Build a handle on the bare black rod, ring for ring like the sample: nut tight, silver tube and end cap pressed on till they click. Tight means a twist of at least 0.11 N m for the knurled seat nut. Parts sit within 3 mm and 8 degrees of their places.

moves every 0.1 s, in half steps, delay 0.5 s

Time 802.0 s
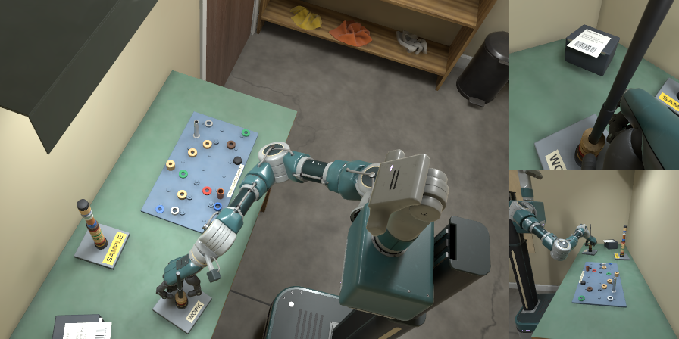C559 R477816340505591460401500488023t516520607i516572608m506544566r490542559l478541553e542788432

R499494510l501500501
R498486527t500498499i500502499
R497482550
R499482567500504500500i500501500l500499501
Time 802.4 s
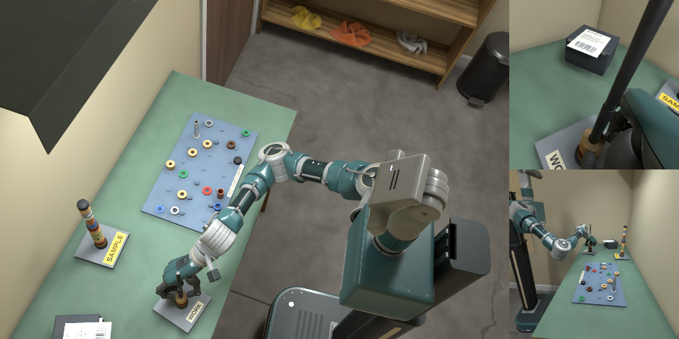C559 R477816340505591460401500488021t517522607i517573608m506543574r490541564l478540558e542788432

R513488584500510500500
R527498596499518502500e566484571
R536504603499522502500
R538504605499524502500
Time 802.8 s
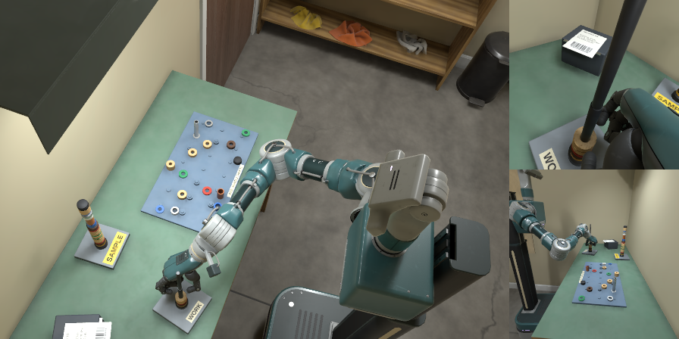C559 R477814344505591460401500488022t517521606i517574608m506543574r490541566l479540559e543787434

R538504605497524500500
R536504603497524500500
R536506603500524500500
R536506603500522500500
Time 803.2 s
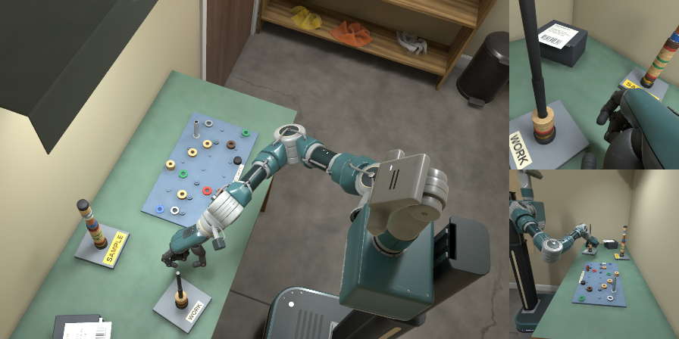C559 R480812363500591459400499498024t517520606i517574608m506543574r490541566l479539560e553784446

R538506605497522500500e591442544
R538504605497524500500e590436539
R538504605500524500500e584430531
R538504605500524500500
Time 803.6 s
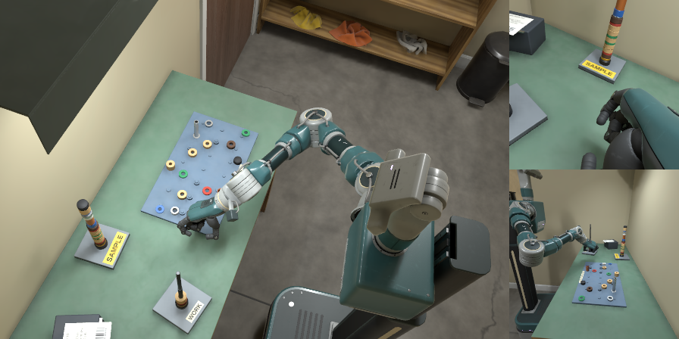C559 R488813385492590458401499515024t517520606i517574608m506543574r490541566l479539560e572780459

R538506605499524502500
R538504605499524502500
R538504605499524502500
R536504603497524500500
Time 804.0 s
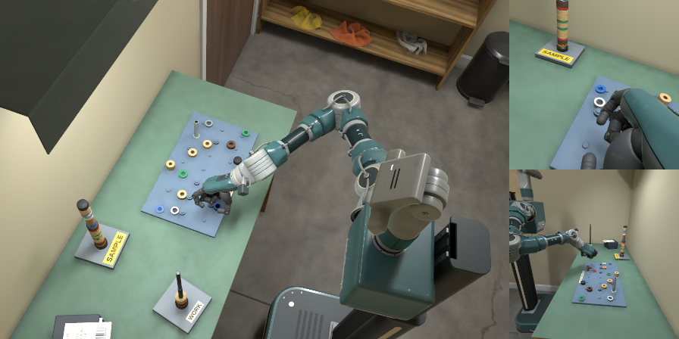C559 R496814407485590459405499532024t517520606i517574608m506543574r490541566l479539560e591769468

R536504603498524499500
R538504605500524500500
R538504605499524502500
R539506603499524502500
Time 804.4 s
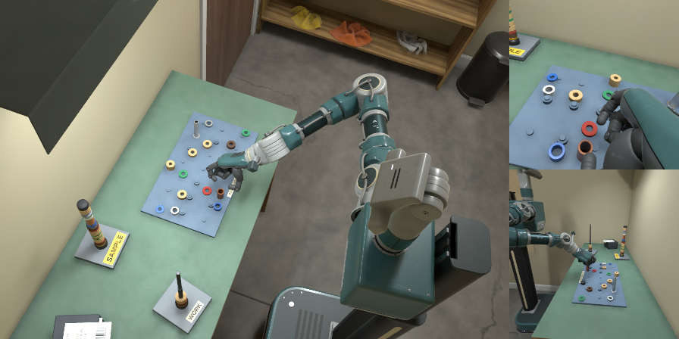C559 R503815430477589461412498548024t517520606i517574608m506543574r490541566l479539560e607754472

R538508602500524500500
R536512600500524500500
R534522594499522502500
R530532582499520502500
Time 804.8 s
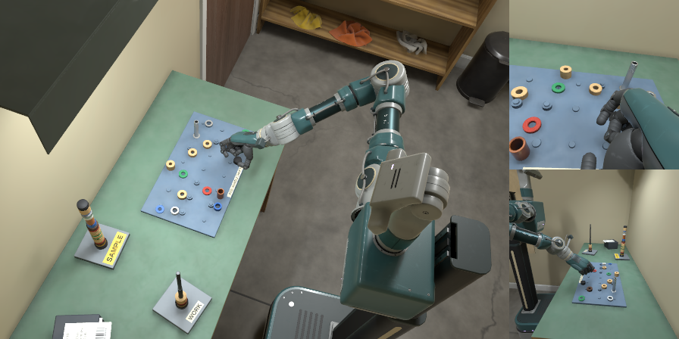C559 R511816452470589465422499562024t517520606i517574608m506543574r490541566l479539560e616739471

R522532560500516500500
R515526536500512500500
R507514514
R503504503
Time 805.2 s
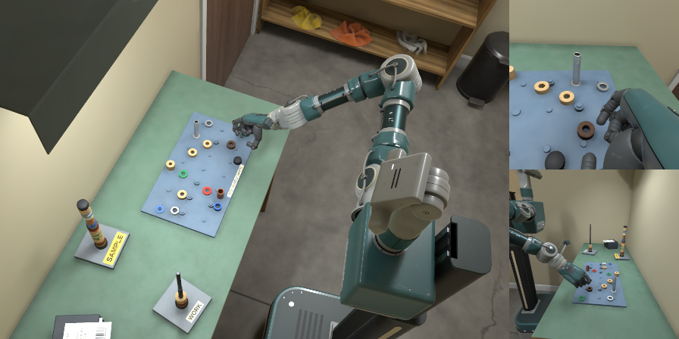C559 R518818474464588469434499575024t517520606i517574608m506543574r490541566l479539560e620731469

hold
hold
R493508505498500499500
R488518511497500497500t500502501i500497500
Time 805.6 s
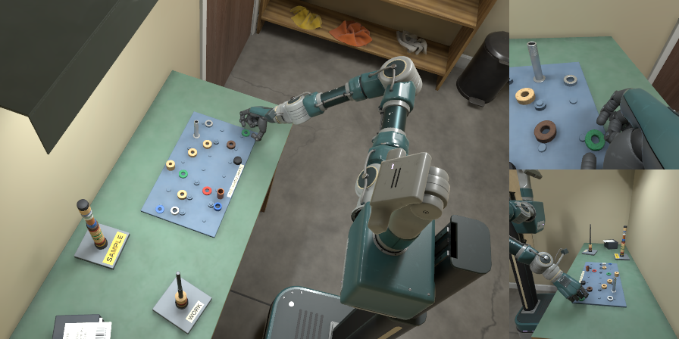C559 R522825486460587472442500581024t517520606i517574608m506543574r490541566l479539560e621733469

R491526508t500507501i501492500
R494522501i500496500
R498512496t500502499i501497499m500500499r500500499l500500499
Rt500498500i500498500m500500501r500500501l501500500
R501498498t500501500i500495500
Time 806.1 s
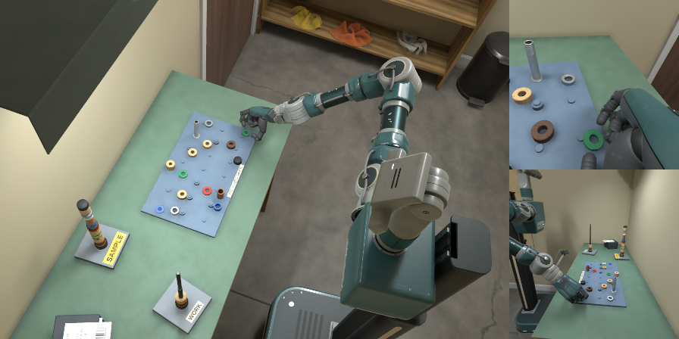C559 R522825486461587472442500581024t517520606i517574608m506543574r490541566l479539560e620734470

Rt500503500r500500501l500500501
Rt500503500i500499500
Rt500501499i500498499m500500499r500500499l500500499
Rt501504498i501496498m500500497r500500497l500500498
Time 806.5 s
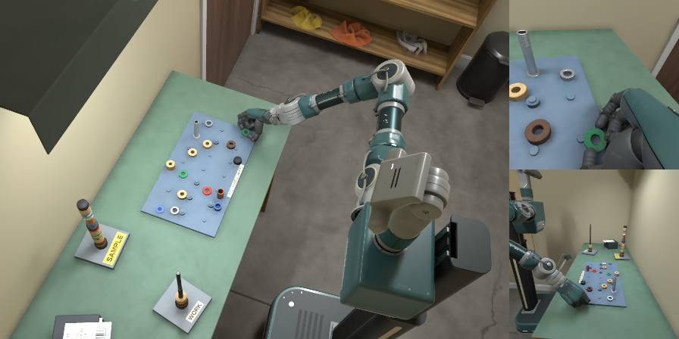C559 R520830488461588471442501581015t517526607i517569608m506543574r490541566l479539559e618738471

Rt500505497i501494497l501500497
Rt500505498m500500497r500500497
R501488498t500506498i501492497m500500497r500500497l501501497
R500474497m500500497r500500497
